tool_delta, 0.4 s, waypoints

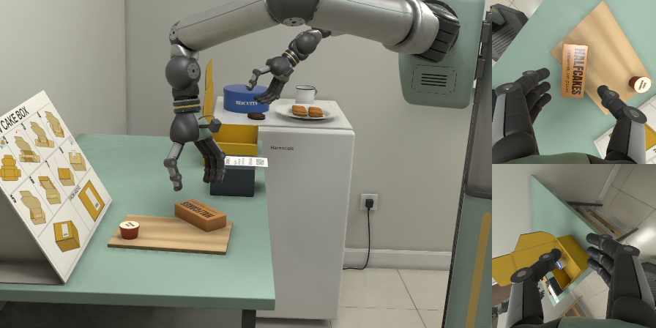R 51 407 2103, -67 69 -28, 57 72 40, 40, tips 0 -30 145, 23 28 147, 0 28 147, -23 28 146. L -92 458 1343, 15 97 -18, -76 -1 -65, 76, tips 0 47 145, 23 -45 147, 0 -46 147, -23 -46 147. Base. Camera 559, 1 30 95, 100 -4 0

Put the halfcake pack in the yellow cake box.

R500500500500500500499t500500500i500500500m500500500r500500500 L497497541500500500495t500496500i500502500m500501500r500502500 B500500500
